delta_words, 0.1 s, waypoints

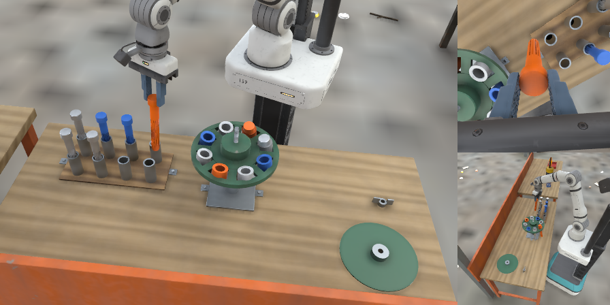R -152 655 810, -4 100 -7, -83 0 55, 30. Base. Camera 992, 3 72 69, 100 -4 0

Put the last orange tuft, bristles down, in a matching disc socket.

R right 32 up 11 near 8 tipnear 1 close 10 B500500500
